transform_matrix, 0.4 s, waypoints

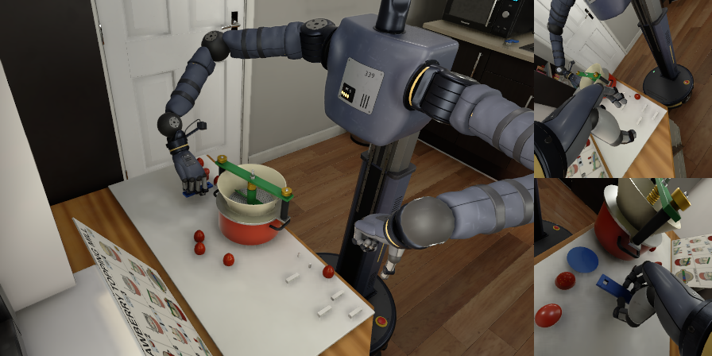R 479 -255 40, 0 0 -100, -9 100 0, 10, tips 18 29 107, 18 63 108, 6 44 69, -9 40 61, -20 39 55. L 401 353 249, 0 0 -100, 42 91 0, 56, tips 15 -12 124, 24 -82 125, 7 -82 125, -10 -40 66, -21 -39 59. Camera 925 634 827, -51 -63 -59, -80 59 6
right matrix: -0.996 -0.086 0.003 0.479 -0.086 0.996 -0.003 -0.255 -0.003 -0.004 -1.000 0.040; gripper: 0.010; thumb: 0.018 0.029 0.107; index: 0.018 0.063 0.108; middle: 0.006 0.044 0.069; ring: -0.009 0.040 0.061; little: -0.020 0.039 0.055
left matrix: -0.905 0.425 0.002 0.401 0.425 0.905 0.003 0.353 0.000 0.004 -1.000 0.249; gripper: 0.056; thumb: 0.015 -0.012 0.124; index: 0.024 -0.082 0.125; middle: 0.007 -0.082 0.125; ring: -0.010 -0.040 0.066; little: -0.021 -0.039 0.059

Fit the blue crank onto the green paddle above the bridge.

right matrix: -0.994 -0.113 0.006 0.477 -0.113 0.994 -0.003 -0.251 -0.005 -0.003 -1.000 0.139; gripper: 0.000; thumb: 0.018 0.038 0.102; index: 0.020 0.053 0.103; middle: 0.006 0.044 0.065; ring: -0.010 0.041 0.057; little: -0.021 0.040 0.052
left gripper: 0.055; ring: -0.010 -0.040 0.065
